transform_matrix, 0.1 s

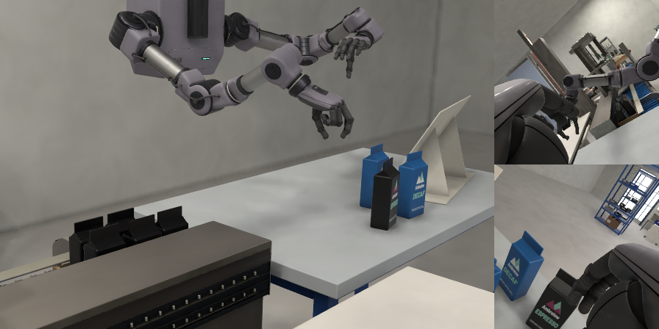R 741 -103 1030, 13 21 -97, 90 38 21, 32, tips 15 23 124, 23 71 125, 5 70 125, -11 40 66, -27 38 60. L 450 330 1152, 15 -55 -82, -21 79 -57, 96, tips 15 12 123, 26 -106 124, 5 -106 125, -16 -106 122, -40 -102 103. Base. Camera 1726 -1457 1354, -67 70 -24, 72 69 3
right matrix: -0.417 0.899 0.134 0.741 0.898 0.384 0.213 -0.103 0.140 0.209 -0.968 1.030; gripper: 0.032; thumb: 0.015 0.023 0.124; index: 0.023 0.071 0.125; middle: 0.005 0.070 0.125; ring: -0.011 0.040 0.066; little: -0.027 0.038 0.060
left matrix: -0.966 -0.209 0.149 0.450 -0.257 0.795 -0.550 0.330 -0.003 -0.570 -0.822 1.152; gripper: 0.096; thumb: 0.015 0.012 0.123; index: 0.026 -0.106 0.124; middle: 0.005 -0.106 0.125; ring: -0.016 -0.106 0.122; little: -0.040 -0.102 0.103
base: 0.000 0.000 0.000

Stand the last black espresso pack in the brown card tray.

right matrix: -0.417 0.899 0.135 0.743 0.898 0.384 0.213 -0.102 0.140 0.210 -0.968 1.031
left matrix: -0.967 -0.207 0.149 0.451 -0.255 0.797 -0.548 0.332 -0.005 -0.568 -0.823 1.154; thumb: 0.016 0.012 0.123; index: 0.026 -0.105 0.125; ring: -0.016 -0.107 0.122
base: 0.034 0.033 -0.032
